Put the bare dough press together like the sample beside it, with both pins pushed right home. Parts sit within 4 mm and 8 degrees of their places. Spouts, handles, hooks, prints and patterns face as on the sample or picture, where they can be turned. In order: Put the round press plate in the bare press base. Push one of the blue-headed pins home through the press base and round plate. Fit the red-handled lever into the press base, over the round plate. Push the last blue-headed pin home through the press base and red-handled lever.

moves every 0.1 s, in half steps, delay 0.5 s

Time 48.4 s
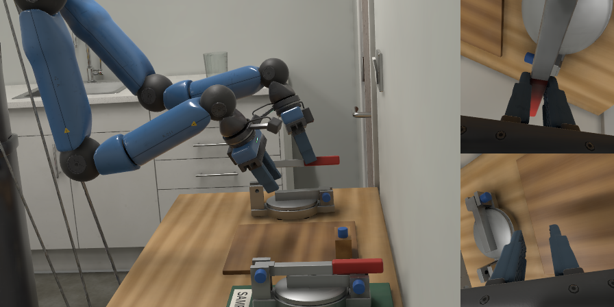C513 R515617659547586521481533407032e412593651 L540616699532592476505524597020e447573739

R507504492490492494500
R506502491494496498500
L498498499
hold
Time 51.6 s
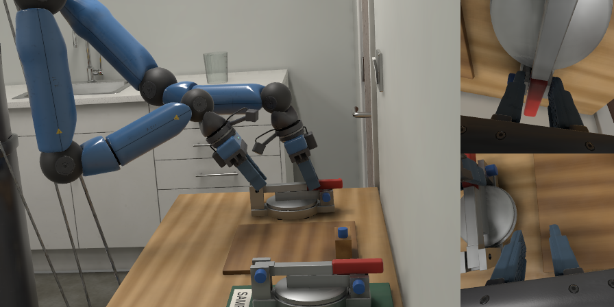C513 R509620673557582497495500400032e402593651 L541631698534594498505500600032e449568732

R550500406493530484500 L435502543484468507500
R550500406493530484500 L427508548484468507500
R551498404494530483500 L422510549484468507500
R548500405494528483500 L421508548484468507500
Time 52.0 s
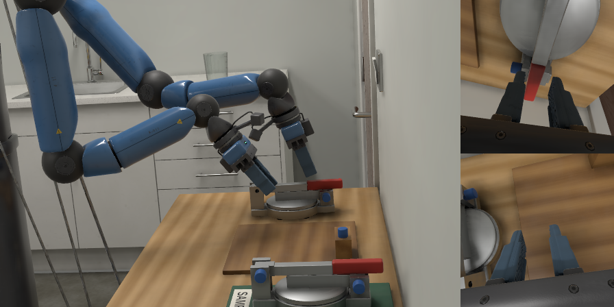C513 R516621661562578488483498402032e404593652 L539621699533594497500503600032e447570733

R548500407493528484500 L424504545485468505500
R545500413493526486500 L430502537485470505500
R534500436494520489500 L449500525488478504500
R521500459497514492500 L471498514493486502500
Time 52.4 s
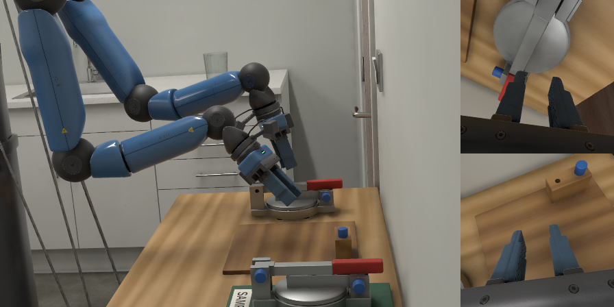C513 R527622641565570471462497408032e410593652 L525620707530595494476514596032e435580741

R510498480 L486498507
L495500502499498502500
hold
hold
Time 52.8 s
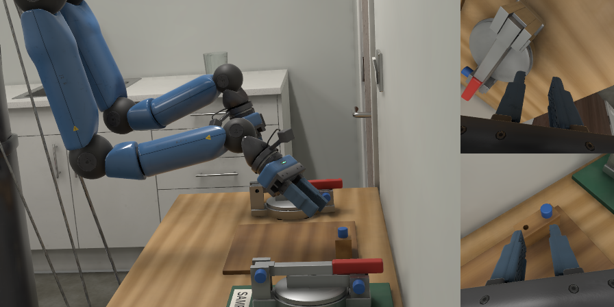C513 R538622620565560454443499418032e420591651 L509621717529595489454523586032e420588749

R507506494
R516514487
R526522482
R530528480501500498500
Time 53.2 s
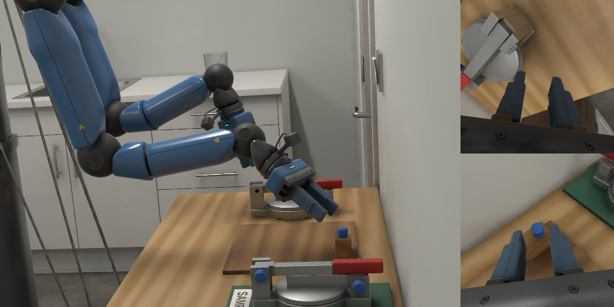C513 R540622615564558449438500421032e423591650 L505621719529595488448526582032e416590750

R524524482
R516516487
R509506495
R501502498
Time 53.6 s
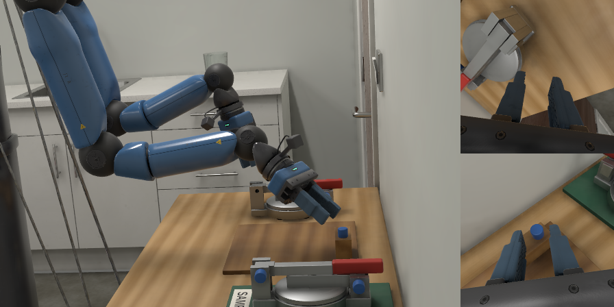C513 R542623614564557449438500421032e425590649 L505621719528595488448526582032e416590750

hold
hold
R500498500500500500468
hold
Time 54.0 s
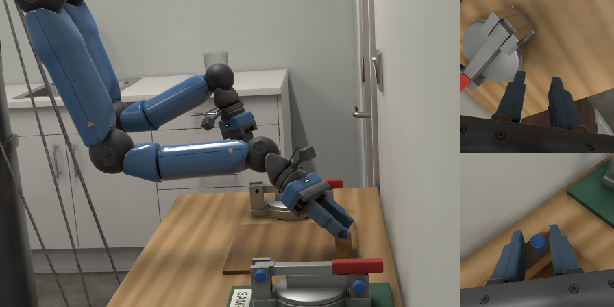C513 R548629610565557449438500421032e430589648 L505621719528595488448526582032e416590750

hold
hold
hold
hold
hold
